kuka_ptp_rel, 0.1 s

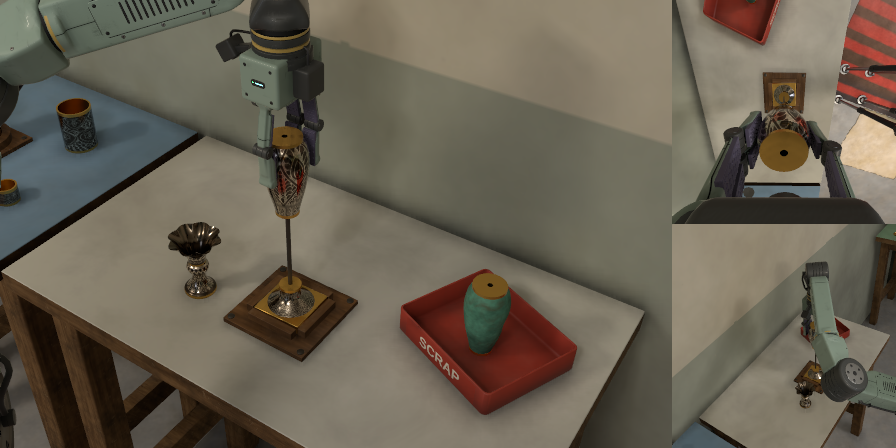R joints -51 119 70 92 59 106 -144, 686 -25 1051, 0 0 -100, -100 -5 0, 55. Torso joints 576. Base. Camera 58 -570 1604, 63 47 -62, 60 -80 0

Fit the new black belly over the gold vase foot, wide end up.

PTP_REL {A1 -0.02, A2 -0.17, A3 0.17, A4 0.27, A5 0.13, A6 -0.24, A7 -0.09}
GRIP(46.0)
